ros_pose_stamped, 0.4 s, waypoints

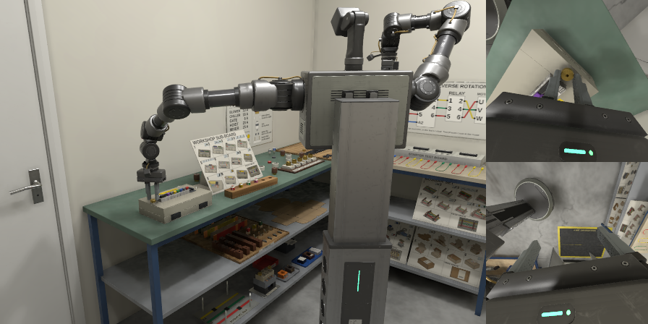R 417 -259 532, 0 0 -100, 90 -44 0, 110. L 172 786 94, 0 0 -100, 16 99 0, 25. Base. Camera -1313 387 635, 97 1 -25, 1 -100 -1
right_pose: {position: {x: 0.4172, y: -0.2589, z: 0.5321}, orientation: {x: -0.847, y: -0.531, z: 0.001, w: 0.001}}
right_gripper: {position: 0.1100}
left_pose: {position: {x: 0.1724, y: 0.7863, z: 0.0942}, orientation: {x: 0.081, y: 0.997, z: 0.000, w: 0.001}}
left_gripper: {position: 0.0247}
base: {forward: 0.0000, left: 0.0000, turn_left: 0.000}

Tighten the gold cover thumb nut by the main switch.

right_pose: {position: {x: 0.4176, y: -0.2593, z: 0.5320}, orientation: {x: -0.847, y: -0.531, z: 0.002, w: 0.001}}
left_pose: {position: {x: 0.1725, y: 0.7855, z: 0.0890}, orientation: {x: 0.056, y: 0.998, z: 0.000, w: 0.002}}
left_gripper: {position: 0.0005}
base: {forward: -0.0003, left: 0.0000, turn_left: 0.000}
